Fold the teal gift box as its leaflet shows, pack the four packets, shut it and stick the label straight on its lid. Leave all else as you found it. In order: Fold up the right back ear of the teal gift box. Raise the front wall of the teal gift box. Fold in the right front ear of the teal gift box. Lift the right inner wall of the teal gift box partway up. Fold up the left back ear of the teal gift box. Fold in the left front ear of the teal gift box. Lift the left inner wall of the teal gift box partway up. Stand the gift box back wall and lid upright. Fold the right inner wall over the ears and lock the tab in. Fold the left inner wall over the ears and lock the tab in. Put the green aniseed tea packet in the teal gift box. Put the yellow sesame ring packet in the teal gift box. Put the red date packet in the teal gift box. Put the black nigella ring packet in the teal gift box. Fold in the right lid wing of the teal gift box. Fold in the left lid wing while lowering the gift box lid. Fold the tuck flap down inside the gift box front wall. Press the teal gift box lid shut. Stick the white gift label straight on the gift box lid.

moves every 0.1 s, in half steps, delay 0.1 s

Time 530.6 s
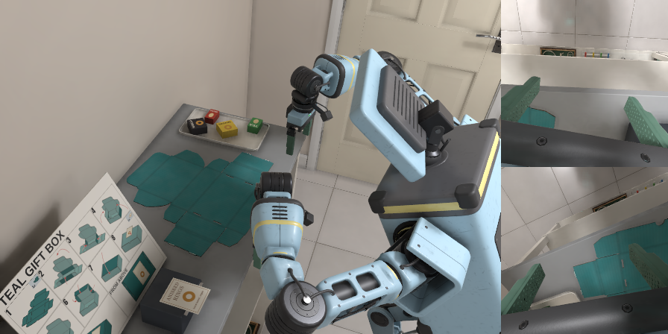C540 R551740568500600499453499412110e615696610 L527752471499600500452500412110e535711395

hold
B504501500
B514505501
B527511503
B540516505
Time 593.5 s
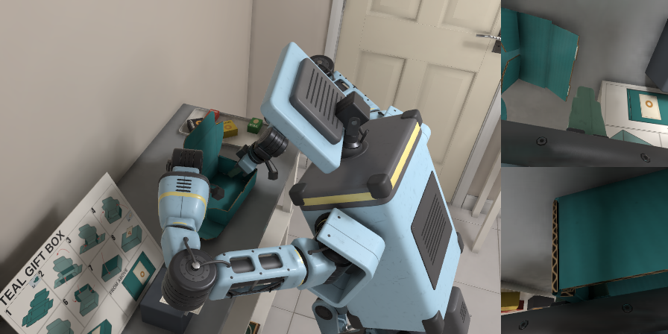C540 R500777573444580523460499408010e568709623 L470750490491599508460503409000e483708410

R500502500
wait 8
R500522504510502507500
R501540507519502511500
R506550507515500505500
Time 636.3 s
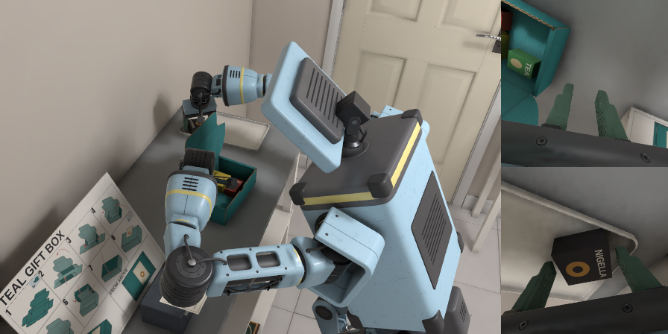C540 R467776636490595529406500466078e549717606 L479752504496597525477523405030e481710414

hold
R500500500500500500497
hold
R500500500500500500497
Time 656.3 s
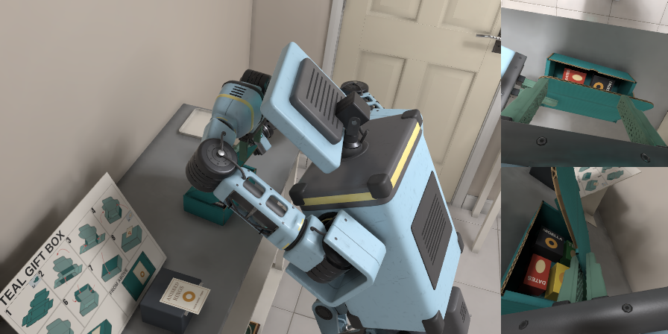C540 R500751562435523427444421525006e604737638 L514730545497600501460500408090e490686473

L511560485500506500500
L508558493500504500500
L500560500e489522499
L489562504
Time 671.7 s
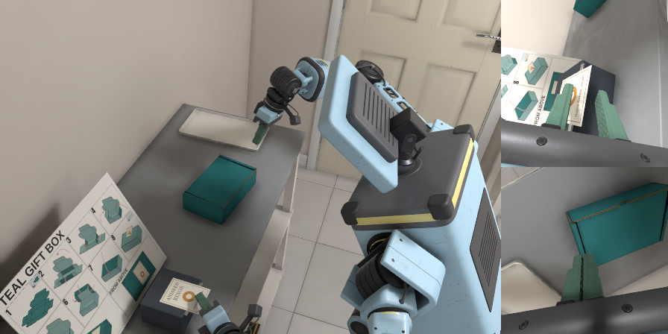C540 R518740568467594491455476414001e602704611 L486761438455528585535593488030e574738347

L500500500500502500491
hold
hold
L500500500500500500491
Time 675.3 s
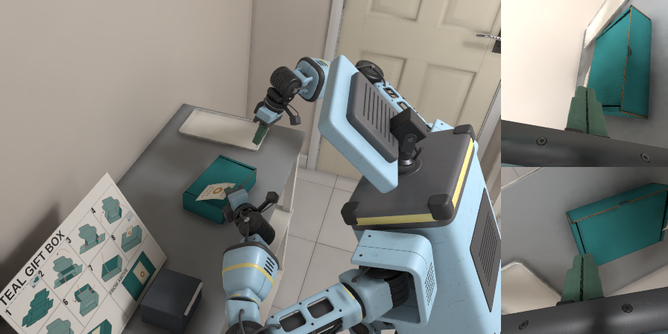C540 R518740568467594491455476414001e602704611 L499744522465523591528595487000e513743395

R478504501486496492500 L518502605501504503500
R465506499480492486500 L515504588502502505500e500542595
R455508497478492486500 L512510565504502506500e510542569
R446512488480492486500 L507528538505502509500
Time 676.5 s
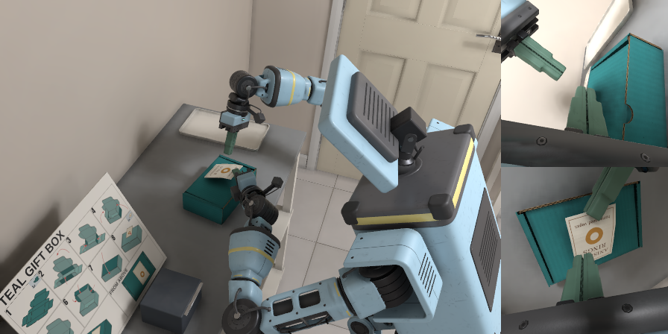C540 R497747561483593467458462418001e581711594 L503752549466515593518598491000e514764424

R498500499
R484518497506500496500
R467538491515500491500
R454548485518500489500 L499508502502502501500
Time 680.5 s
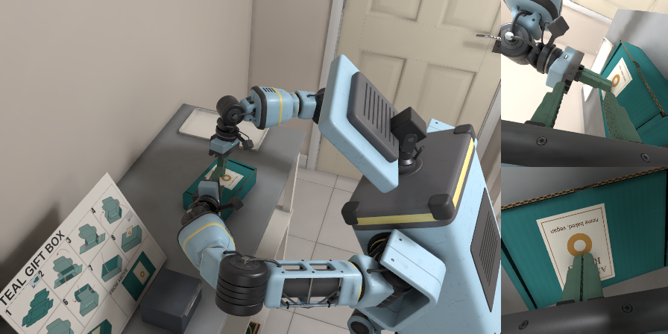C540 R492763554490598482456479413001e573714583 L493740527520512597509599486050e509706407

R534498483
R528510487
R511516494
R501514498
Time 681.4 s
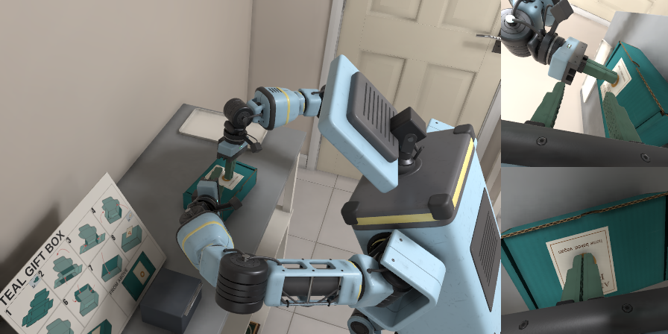C540 R499763551491598482456479413001e576714589 L493740527521513597509598485050e509705407

R526510486
R511516496
R501512498
R500506500
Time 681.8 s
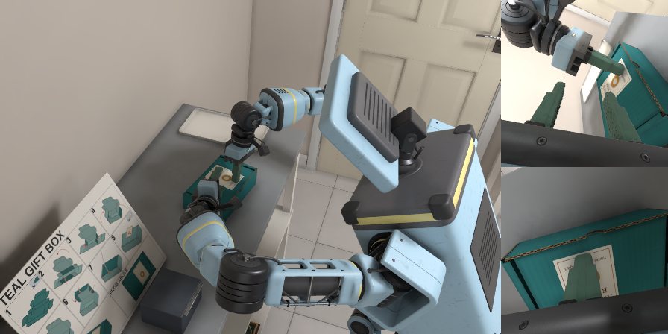C540 R504764549490598482455479413000e579714592 L493740527521513597509598485050e509705408

R499484502
R502454505498500499540
R510436516500500504540
R523436531503502508540
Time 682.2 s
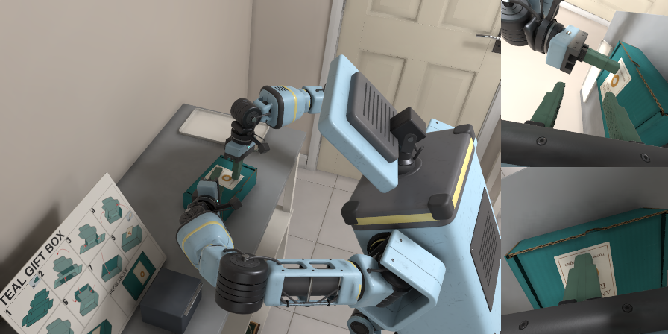C540 R504760549490598481455479413003e579712592 L493740527521513597509598485050e509705408

R534436546503504512540
R539434558504504515528e566466552
R540440556506504516500 L500500500
R535450545505504513500
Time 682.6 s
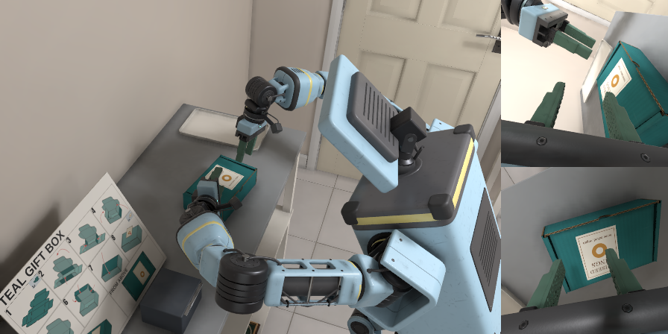C540 R510745559481597484455477413060e590705601 L493740527521513597509598485050e509705408

R521470527503502508500
hold
hold
R498500499
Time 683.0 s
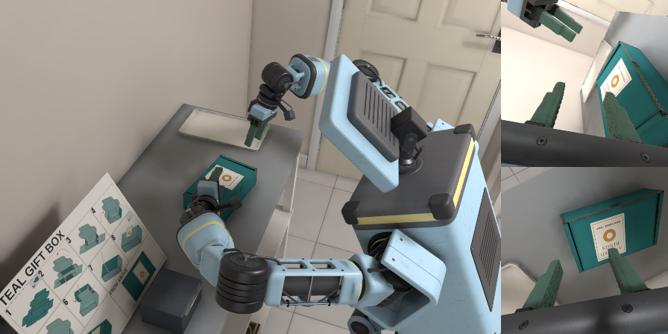C540 R515738565473596487456476414060e597702607 L493740527521513597509598485050e509705408

hold
hold
hold
hold
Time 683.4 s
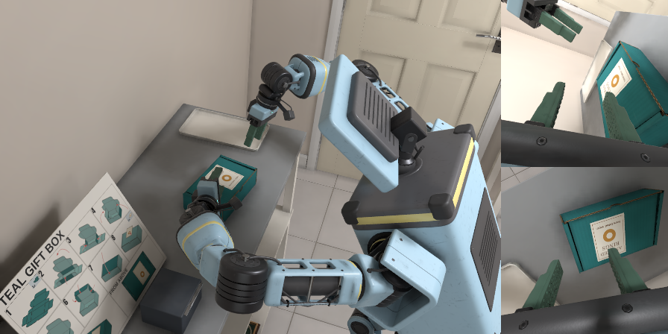C540 R515738565474596487456476414060e597702606 L493740527521513597509598485050e509705408

hold
hold
hold
hold
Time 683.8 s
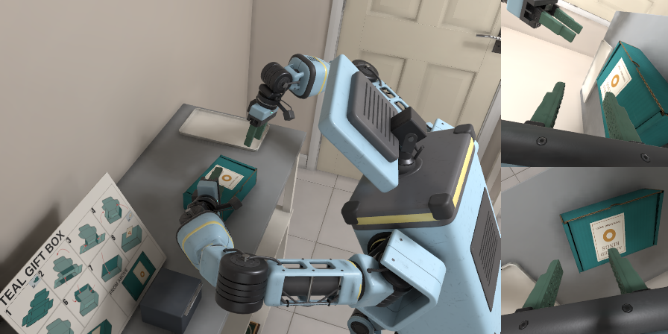C540 R515738565474596487456476414060e597702606 L493740527521513597509598485050e509705408

done
